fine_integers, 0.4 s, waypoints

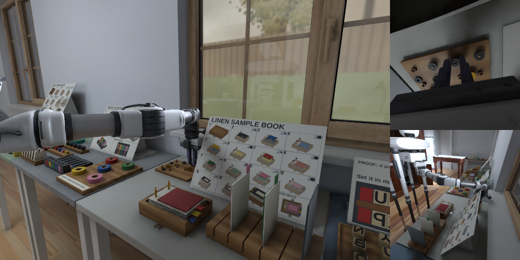R 923 28 36, 1 1 -100, 1 -100 -1, 19. Base. Camera 222 -593 392, 74 64 -21, 65 -76 -1
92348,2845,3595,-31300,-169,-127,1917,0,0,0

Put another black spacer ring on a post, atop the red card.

80480,-1225,12971,-30859,5440,-92,1460,-4,-5,1
